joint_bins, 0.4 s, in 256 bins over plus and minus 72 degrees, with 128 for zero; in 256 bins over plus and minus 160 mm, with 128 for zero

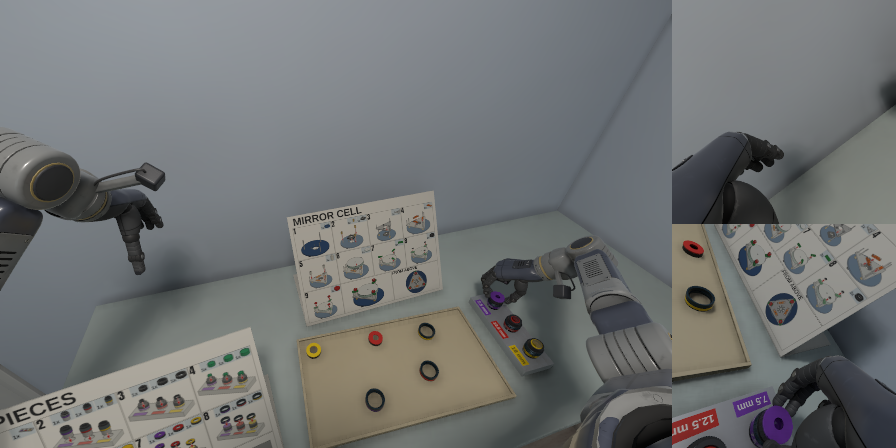R joints 61 66 -58 18 91 -77 -95, 495 -567 66, 0 0 -100, 76 65 1, 30, tips 15 23 124, 24 69 125, 6 68 125, -10 40 64, -21 40 58. L joints 39 77 -52 92 51 -98 34, 568 209 365, 0 0 -100, -100 0 0, 96, tips 15 12 123, 21 -106 124, 4 -106 125, -13 -107 122, -28 -104 102. Torso joints 684. Base. Camera 118 -22 717, 75 -19 -63, -24 -97 0

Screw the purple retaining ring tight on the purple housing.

133 124 127 139 125 134 142 38 128 128 128 128 126 128 128 126 128 128 128 125 128 128 127 128 128 128 128 128 128 128 255 128 128 128 128 128 128 128 128 128 128 128 128 128 128 128 128 128 128 128
